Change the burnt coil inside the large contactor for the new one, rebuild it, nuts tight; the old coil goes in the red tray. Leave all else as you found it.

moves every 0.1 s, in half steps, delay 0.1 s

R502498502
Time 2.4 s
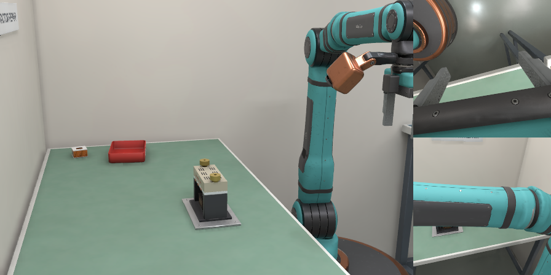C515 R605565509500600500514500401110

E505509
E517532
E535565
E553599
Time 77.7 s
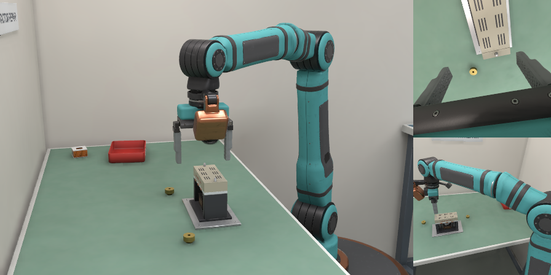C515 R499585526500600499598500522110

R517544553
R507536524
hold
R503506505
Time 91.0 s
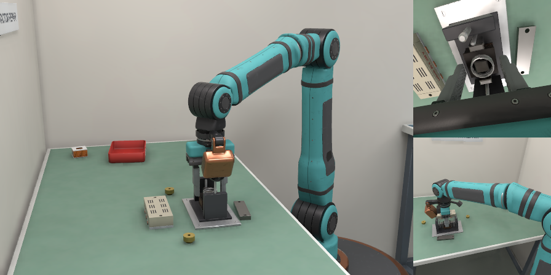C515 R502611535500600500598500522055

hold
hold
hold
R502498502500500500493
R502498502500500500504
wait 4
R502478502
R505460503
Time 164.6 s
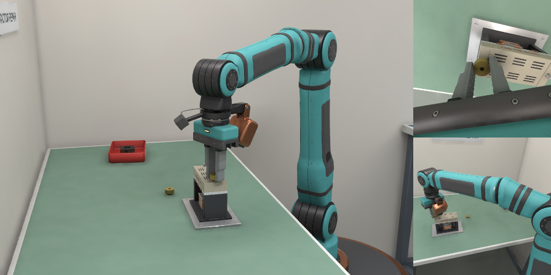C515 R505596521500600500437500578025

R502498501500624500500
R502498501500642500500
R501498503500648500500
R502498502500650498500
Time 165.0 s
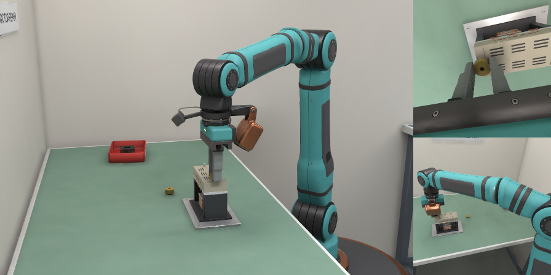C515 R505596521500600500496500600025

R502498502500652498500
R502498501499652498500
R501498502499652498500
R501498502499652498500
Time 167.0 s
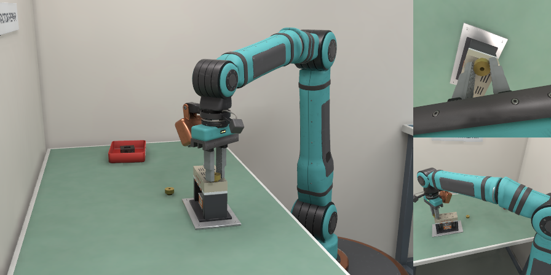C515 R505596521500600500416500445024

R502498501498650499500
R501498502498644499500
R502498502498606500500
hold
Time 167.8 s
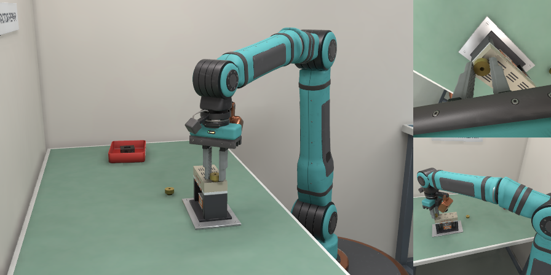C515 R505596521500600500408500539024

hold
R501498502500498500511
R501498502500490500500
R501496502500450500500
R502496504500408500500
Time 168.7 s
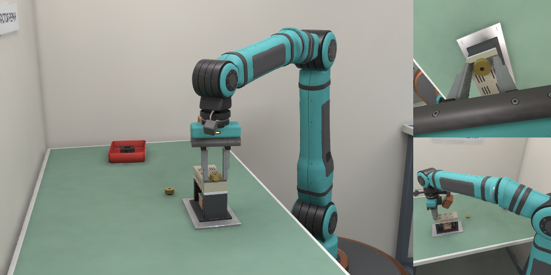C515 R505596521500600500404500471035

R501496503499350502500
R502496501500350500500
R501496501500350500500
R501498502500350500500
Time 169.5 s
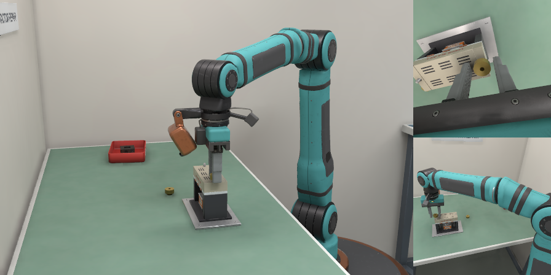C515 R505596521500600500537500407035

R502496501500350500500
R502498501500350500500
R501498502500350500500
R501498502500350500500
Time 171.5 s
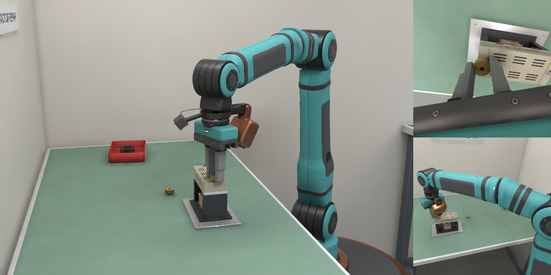C515 R505596521500600500458500591025

R501498503498648499500
R502498502498650500500
R502498502498652498500
R502498501499652498500
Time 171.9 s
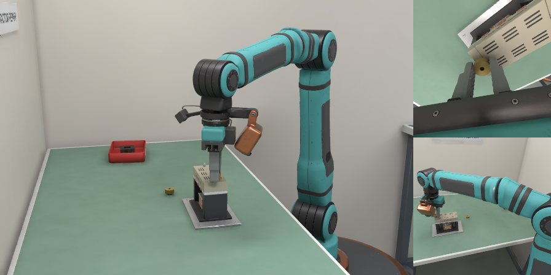C515 R505596521500600500536500593025

R501498502499652498500
R501498502499652498500
R502498501498652499500
R501498503498650499500
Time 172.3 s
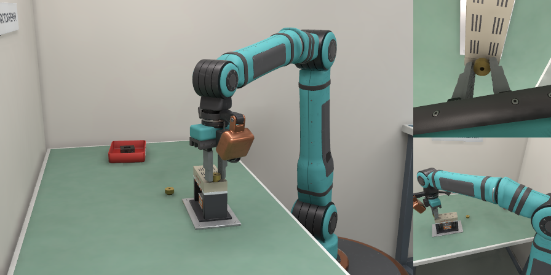C515 R505596521500600500594500535025

R501498502498650499500
R502498502500652500500
R502498502500652500500
R503498503500652500500
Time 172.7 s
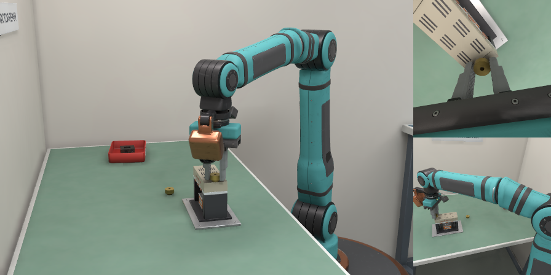C515 R505596521500600500589500454025

R502498503499652498500
R503498503499652499500
R503498502498652499500
R501498503498650499500
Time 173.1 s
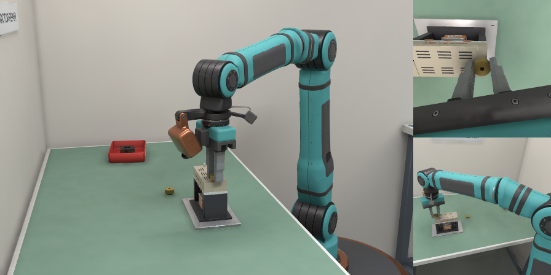C515 R505596521500600500526500403025

R502498502498650500500
R502498502498650498500
R502498501499652498500
R503498501499652498500
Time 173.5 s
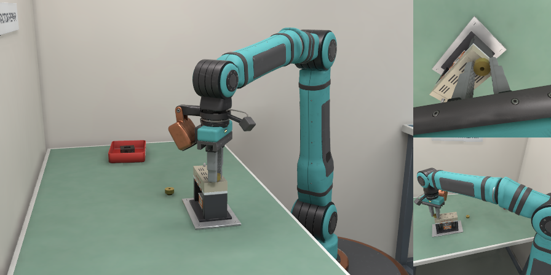C515 R505596521500600500446500416025

R501498502500652500500
R502498501498652499500
R502498501498652499500
R501498502498644499500
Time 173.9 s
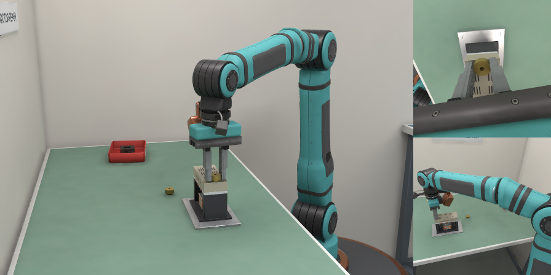C515 R505596521500600500401500484025

R502498502498604500500
R502498502500560500500
hold
hold
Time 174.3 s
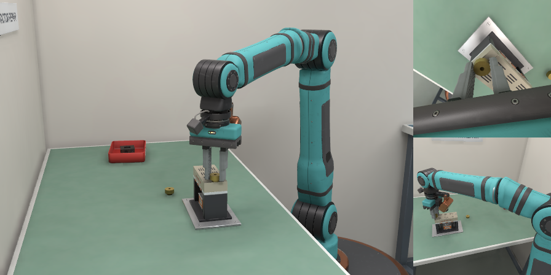C515 R505596521500600500407500538025

hold
hold
hold
R501498502500498500510
R501498502500490500500
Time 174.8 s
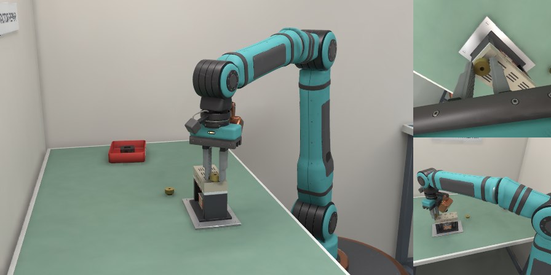C515 R505596521500600500408500540025

R501498502500452500500
R502496504500408500500
R503496503500376500500
R502496502500360500500
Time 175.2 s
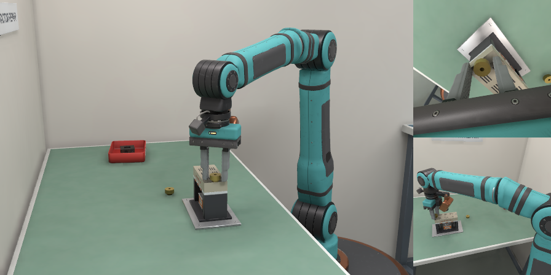C515 R505596521500600500401500511035

R502498502500354500500
R502498502500352502500
R501498503499352502500
R503496502499354502500
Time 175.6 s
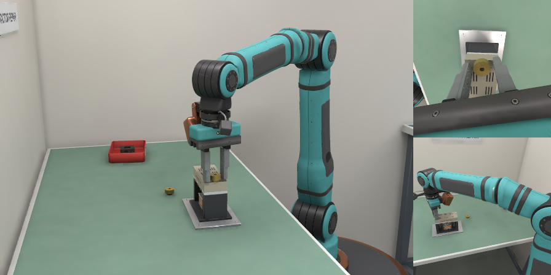C515 R505596521500600500423500437035

R501496501500354500500
R501496502500352500500
R501498502500352500500
R503498504500352502500
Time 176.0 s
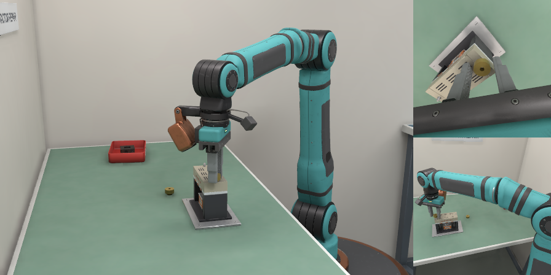C515 R505596521500600500493500400035

R502498502500352502500
R501496502500352502500
R501496503500354500500
R500496503500360500465
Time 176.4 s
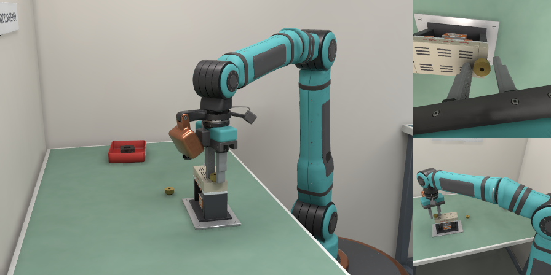C515 R505596521500600500568500426035

R503498503500396500500
R501498502500444500500
R503498501499514498500
R503498501497572499500
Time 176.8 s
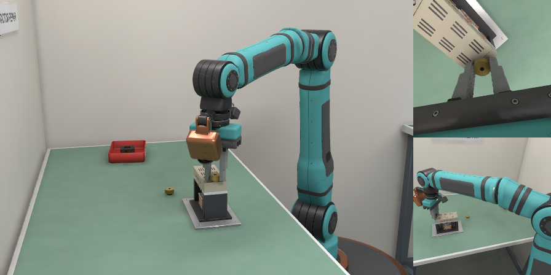C515 R505596521500600500596500471025

R503498501497612499500
R501498502500628500500
R502498503500634500500
R503498503499634499500
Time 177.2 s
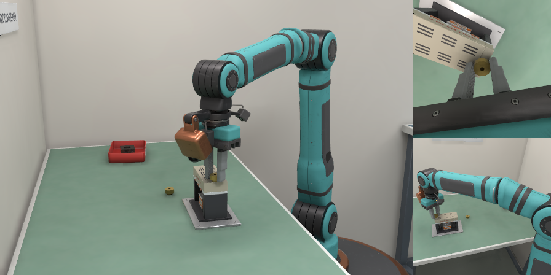C515 R505596521500600500564500423025

R502498501498636499500
R501498503498636499500
R501498502498636500500
R502498502498634498500
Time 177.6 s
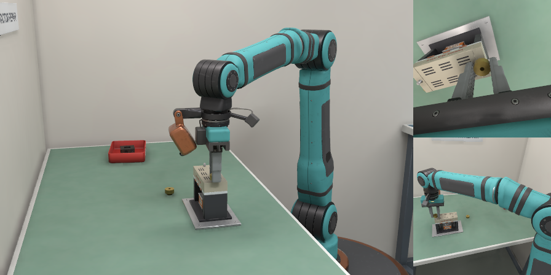C515 R505596521500600500495500400025

R502498502498634498500
R503498501499634498500
R501498502500626500500
R501498502500614500500
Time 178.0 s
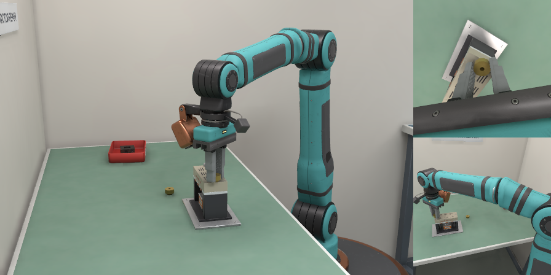C515 R505596521500600500429500430025

R502498501500594500500
R502498501500578500500
R501498503500562500500
R501498503500548500500
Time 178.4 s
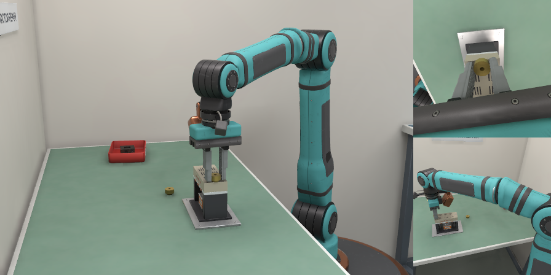C515 R505596521500600500403500474025

R502498502500530500500
R502498502500516500500
hold
hold
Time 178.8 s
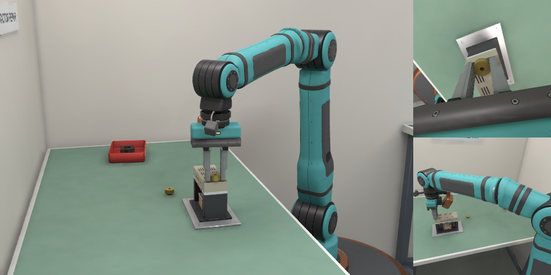C515 R505596521500600500400500491025

hold
hold
R502498502498512500500
R502498502498524500500
R502498502500534500500
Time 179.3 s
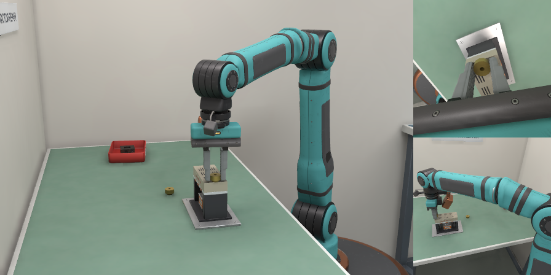C515 R505596521500600500400500494025

R502498502500536500500
R502498502500528500500
hold
hold
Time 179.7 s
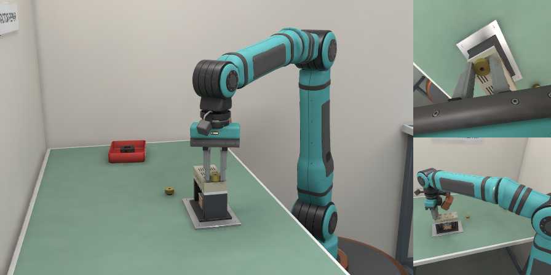C515 R505596521500600500401500511025

hold
hold
R502498502500508500500
R502498502500516500500
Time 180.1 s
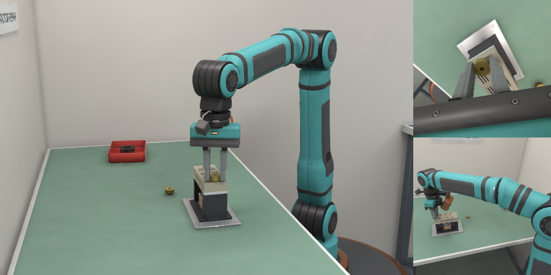C515 R505596521500600500401500513024

R502498502500522500500
R502498502500522500500
R502498502500516500500
hold
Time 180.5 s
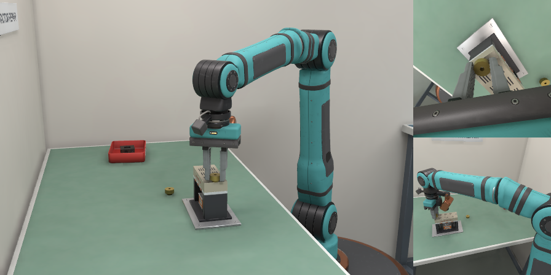C515 R505596521500600500403500523024

hold
hold
hold
R503498503500502500516
hold
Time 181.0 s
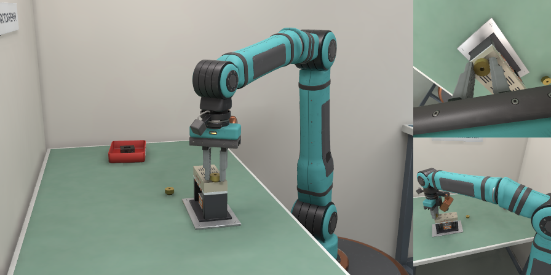C515 R505596521500600500403500524025

hold
R500496502
hold
hold
R500472502
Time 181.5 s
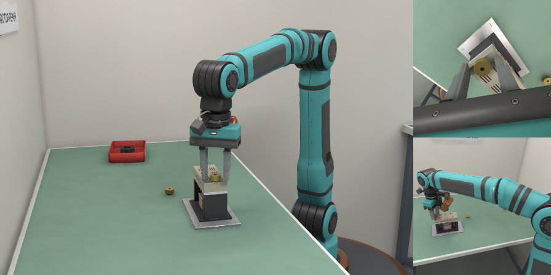C515 R505596521500600500403500525040

R498448509500496500500
R478438537500474500500
R456446571498444500500
R437464596500416500500
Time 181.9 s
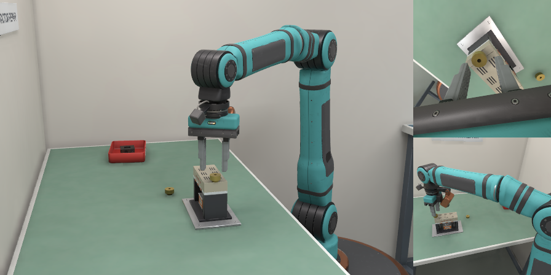C515 R502589525500600500401500514040

R430480609500396500505
R428490611500386502500
R427496614500380502500
R428500614499378502500
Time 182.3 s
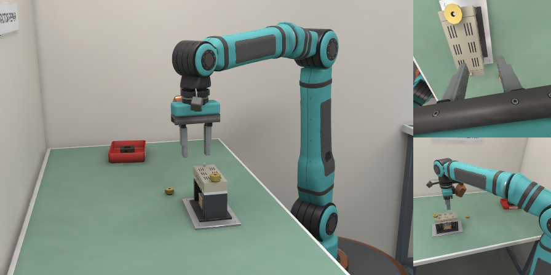C515 R490586542500600499410500456045

R429508614501378503500
R433526607500378503500
R438554597501376501500
R449584580501376502500
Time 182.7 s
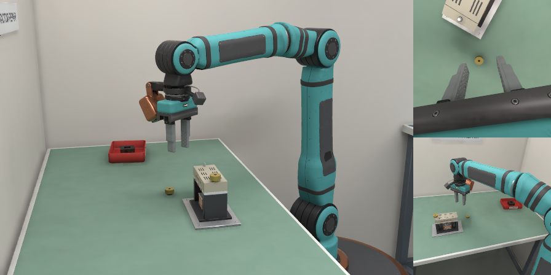C515 R479590559501600499458499409045

R463610557501380502500
R477620537501396502500
R490608521500428502500
R498584510
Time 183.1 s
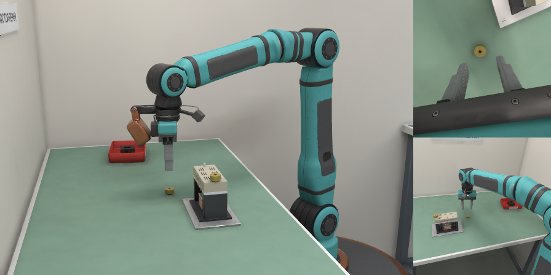C515 R474608566501600500515500401045

R501548504500484502500
R502522502
hold
hold
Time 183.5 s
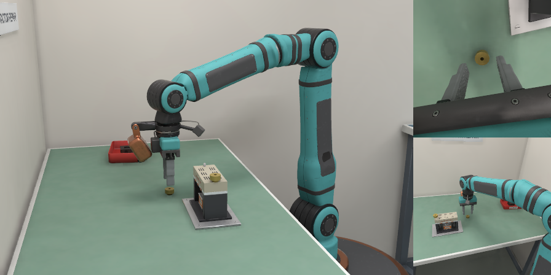C515 R474614566500600500522500402045

hold
R502516500
R504534501
R504546501
R503542503
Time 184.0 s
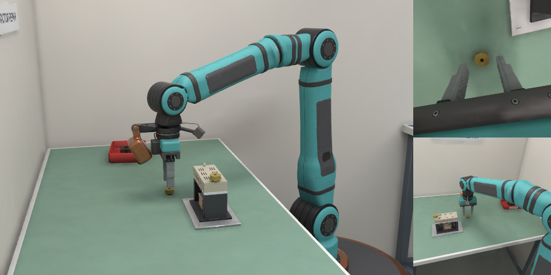C515 R474617566500600500522500402045

R502526502
hold
hold
hold
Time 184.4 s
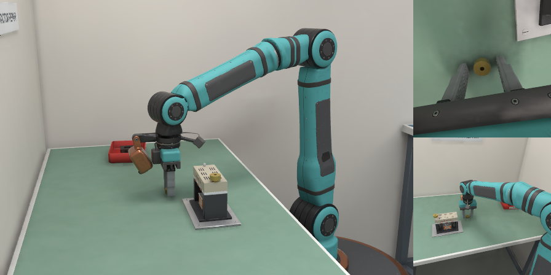C515 R474622566500600500522500402045

R502498500500500500460
R502498500500500500460
R502498502500500500460
R502498502500500500475
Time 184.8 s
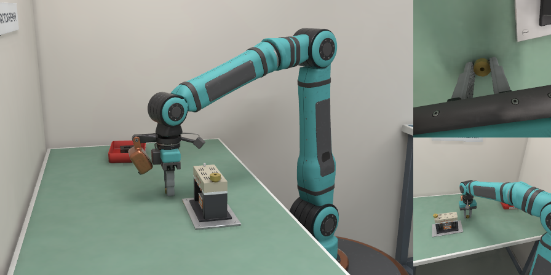C515 R474622566500600500522500402025

hold
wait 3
R502480502500494500500
R502464502500484500500
R502442500500452502500
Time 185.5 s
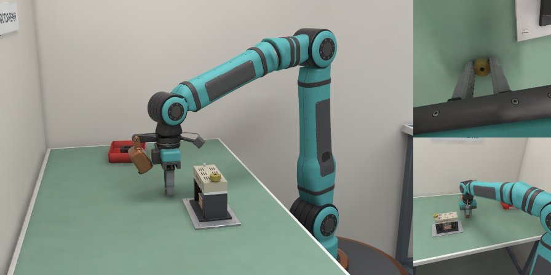C515 R474619566500600500527500404025

R504432501500418502500
R504424499500386500500
R507420499500366500500
R507418497500356500500
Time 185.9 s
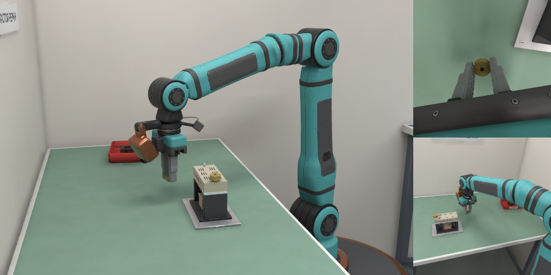C515 R475609566500600500571500429025

R510418496500352500500
R513418494500350500500
R518420491500350500500
R524422488500350500500
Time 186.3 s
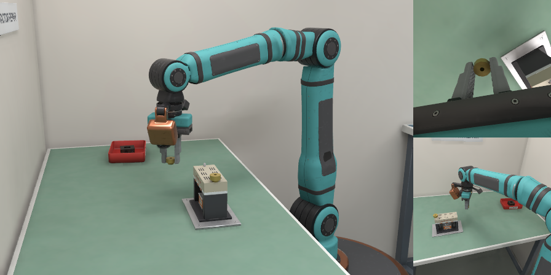C515 R476597565500600500600500503025

R531424483500350500500
R539434477500350500500
R548444470500350500500
R556464463500350500500
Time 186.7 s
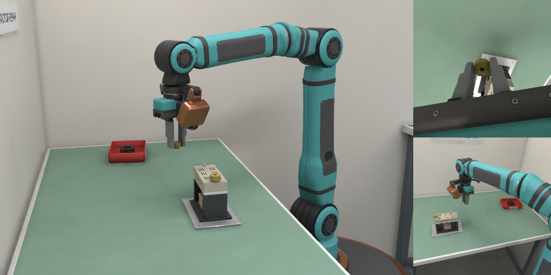C515 R482586561500600500565500576025

R563478459500352500500
R565492457500352500500
R566500457500354500500
R562510458500374500500
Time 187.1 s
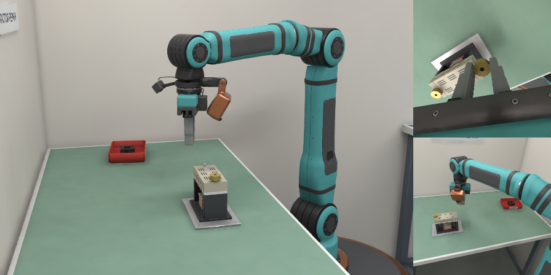C515 R491584554500600500489500599025

R554522464500400500500
R538538476500438500500
R520548489500468500500
R508538498
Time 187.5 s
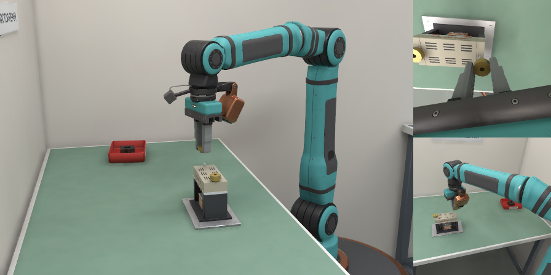C515 R498589549500600500448500585025

hold
hold
hold
hold
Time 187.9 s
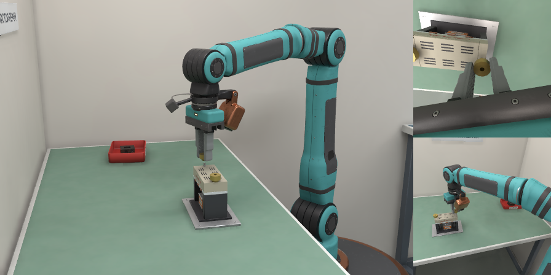C515 R498592549500600500446500584025

R502498501
R502502501
R503506502
R503510502
R503512502
R502512501
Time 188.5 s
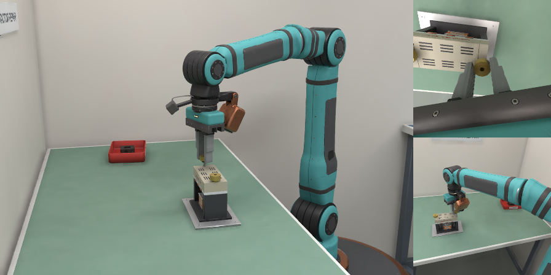C515 R499594549500600500446500584025

R501512503
hold
hold
hold
R502502501500546500500
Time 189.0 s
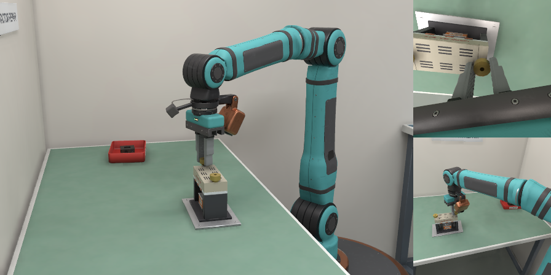C515 R498595549500600500446500584025

R502502501500592500500
R502502501500630500500
R502502501498644499500
R502502502498650500500
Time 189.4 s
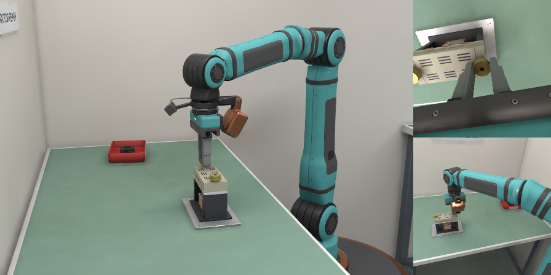C515 R498595549500600500490500600025

R502502502498652500500
R502502502500652500500
R501502502500652500500
R501502502498652501500
